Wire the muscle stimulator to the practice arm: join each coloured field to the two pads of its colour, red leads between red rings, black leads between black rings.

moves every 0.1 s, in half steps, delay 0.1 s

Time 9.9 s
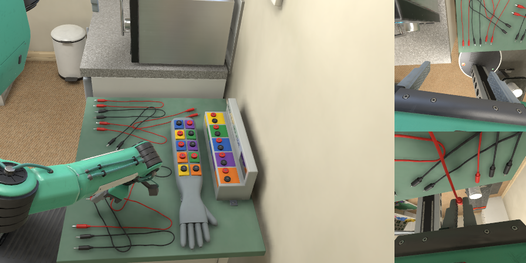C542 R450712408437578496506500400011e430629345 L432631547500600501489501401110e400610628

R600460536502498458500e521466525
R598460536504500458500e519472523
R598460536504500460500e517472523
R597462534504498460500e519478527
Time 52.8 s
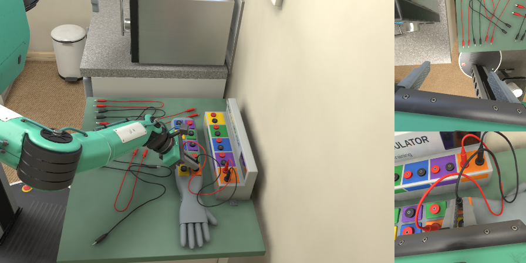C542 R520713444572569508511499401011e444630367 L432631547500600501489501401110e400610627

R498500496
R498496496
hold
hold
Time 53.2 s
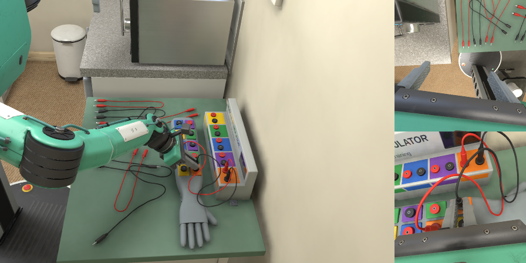C542 R520713444571570508511499401011e444628367 L433632547500600501489501401110e400610627

hold
R498496496500502500510
R498496496500502500506
R498494498
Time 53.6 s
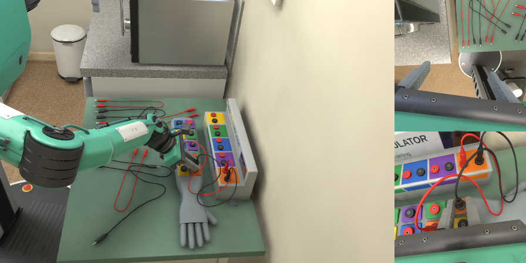C542 R520712444571570508511500401021e444628367 L432631547500600501489501401110e400610627

R500484500
R504472500
R506464498
R506464498e502472502
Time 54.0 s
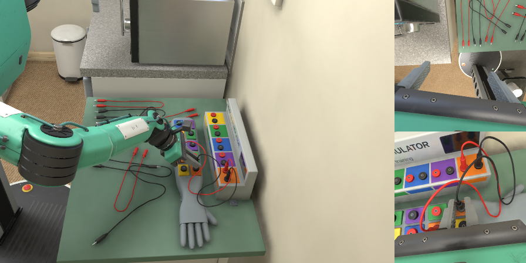C542 R521709444571570507511500401017e444626367 L432631547500600501489501401110e400610627

R504476498e502478504
Re502492506
hold
hold
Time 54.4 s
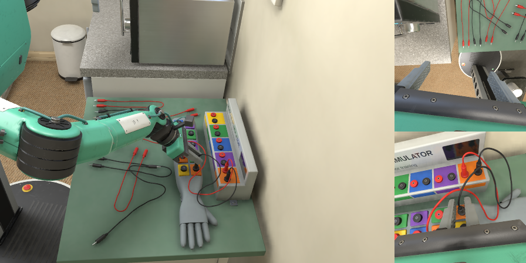C542 R522705444571571507511499401017e444622367 L432631547500600501489501401110e400609627

R498500498500498500483
R498498500
hold
hold
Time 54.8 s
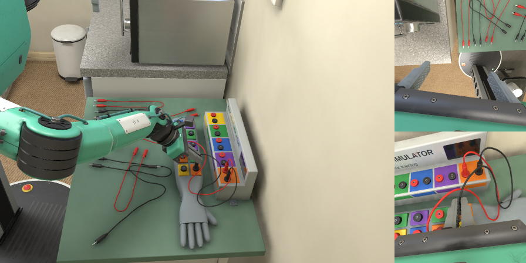C542 R522705444570571508512499401005e444622367 L432631547500600501489501401110e400609627

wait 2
R498506496
R498516496
R496524496
R496530496
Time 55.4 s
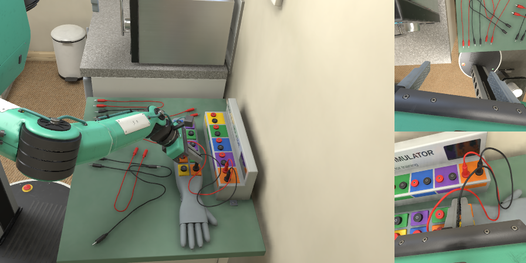C542 R522705444571570508512500401005e444623367 L432631547500600501489501401110e400609627

R498538496
R498544496
R498544494
hold
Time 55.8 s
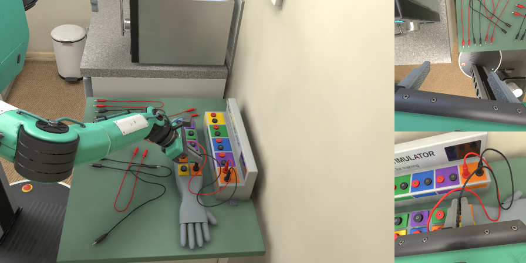C542 R522705444573568508512499401005e444625367 L431631547500600501489501401110e400609627

R498534494498502508500
R498522494
R498514494
R498508494
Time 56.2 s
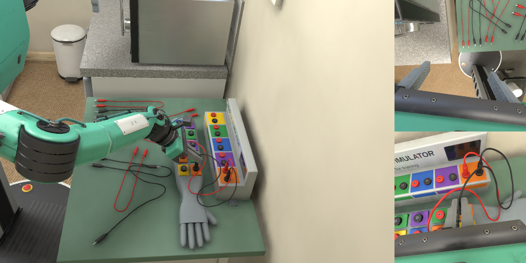C542 R522705444572569508511499401005e444624367 L432632547500600501489501401110e400609627

R498506494
hold
hold
hold
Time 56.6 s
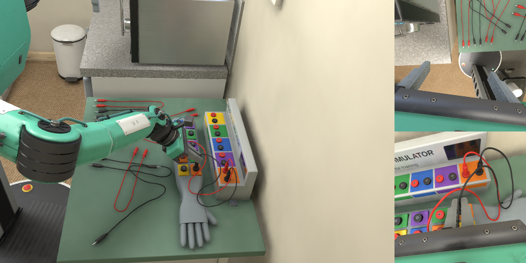C542 R522705444571570508511500401005e444624366 L432631547500600501489501401110e400609627

R498506496498500502520
hold
hold
hold
R494494498
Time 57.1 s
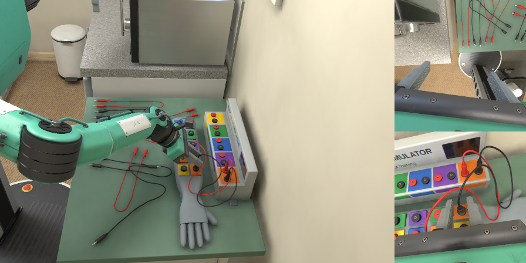C542 R522706444570571507511499401025e444624367 L432631547500600501489501401110e400609627

R482474497500498502500e498476494 Le502500500
R468454493500496508500e491452484
R460444490497492518500
R455446484495488530500
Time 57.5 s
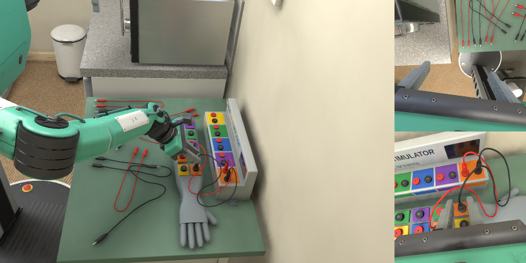C542 R519701443569572508513499401025e443619365 L432631547500600501489501401110e400610627

R453450478493486536500
R449462470493484536500
R446474462491484536500
R446484456491484536500
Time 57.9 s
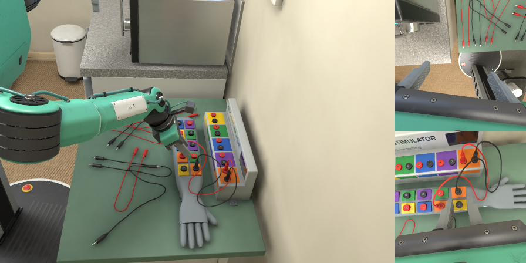C542 R511692440552585510520499402025e439605360 L432631547500600501489501401110e400610627

R446494452489484536500
R446504450487484537500
R448510450487484537500e494498490
R450512452487484537500
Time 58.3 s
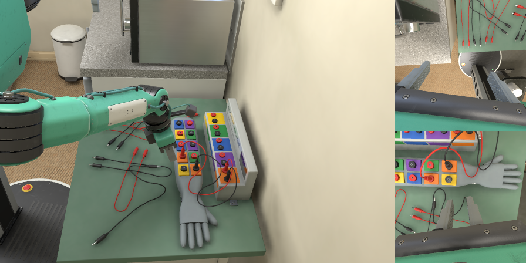C542 R499690430524597508533499406025e435601355 L432631547500600501489501401110e400610627

R450516452485484535500
R448520450483484535500
R450522452483484533500
R452522454481484533500
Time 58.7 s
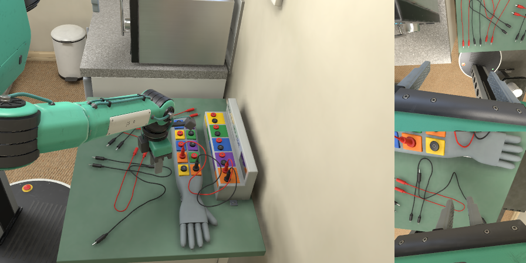C542 R488693420499600499544500410025e434602354 L432632547500600501489501401110e400610627

R450524454481484533500e513508515
R450524454479484531500
R452526454479484529500
R452528454477484531500
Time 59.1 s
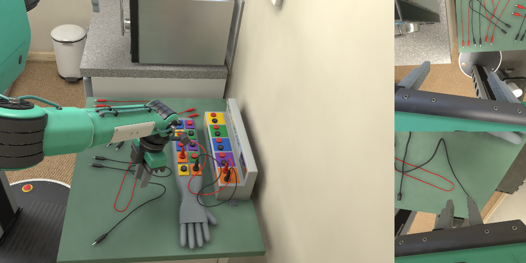C542 R478698411476596485554500416025e436604356 L432631547500600501489501401110e400609628

R454530454477484531500
R456534456477484529500e517548515
R456538460477484527500e517550517
R458544460475486527500e519548525
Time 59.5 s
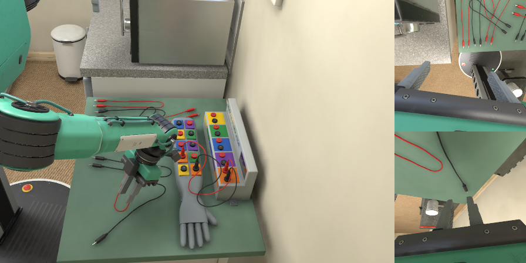C542 R469705402459585466564500423025e439610359 L432632547500600501489501401110e400609628

R467548465473484525500e526546541
R471556473475484525500e528550551
R479552481477486521500
R487542487483490517500
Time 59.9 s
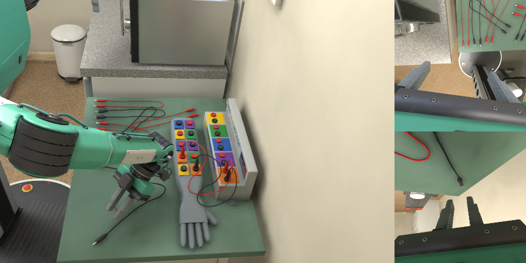C542 R463713395450570449571500430025e444619366 L432631547500600501489501401110e400609628

R494522494490494508500
R496508496
hold
R498498498500500500500
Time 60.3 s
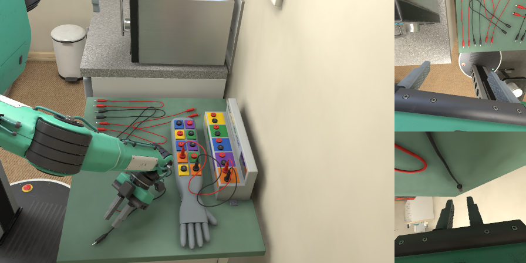C542 R460721393447559439575500434025e446625372 L432631547500600501489501401110e400610627

hold
R496502498
R487508485
R477516471
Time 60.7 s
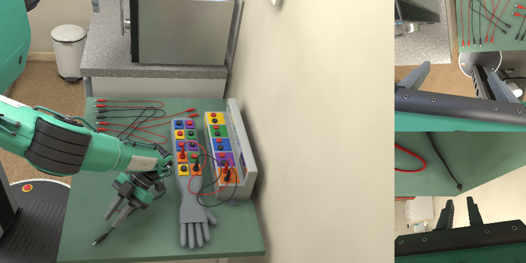C542 R460721393447559439575500434025e446626372 L432631547500600501489501401110e400610627

R473524465
R475530467500502500500
R481534479
R489530486
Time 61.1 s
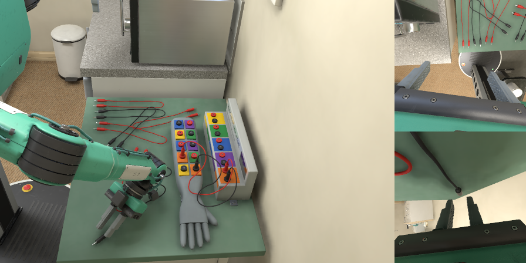C542 R456726387447559439575500434025e444628367 L432631547500600501489501401110e400610627

R494518494
hold
R498500500
hold
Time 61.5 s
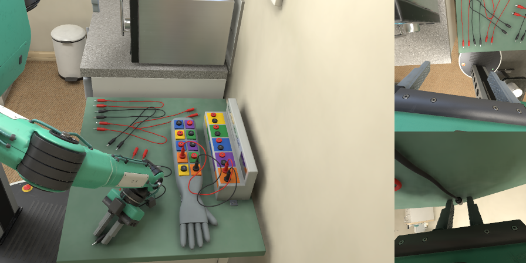C542 R454730385446559439575500434025e444631367 L432631547500600501489501401110e400610627

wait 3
R498500500
hold
hold
R498500500500500500475
hold
hold
R498500500
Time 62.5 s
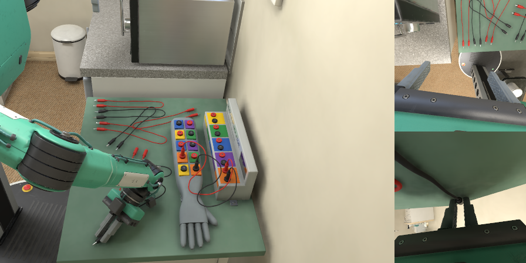C542 R455730385446558439575500434013e444631367 L432631547500600501489501401110e400610627

hold
R498500500502500498500
hold
hold
